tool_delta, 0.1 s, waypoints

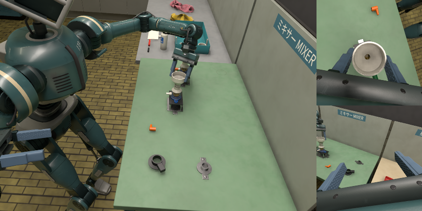R -240 418 329, 96 7 28, 29 -42 -86, 110. L 127 598 885, -24 89 -38, -85 -1 53, 66. Base. Camera 775, 3 66 75, 100 -5 0

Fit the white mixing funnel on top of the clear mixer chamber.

R500500500 L496500508500500500490 B500500500
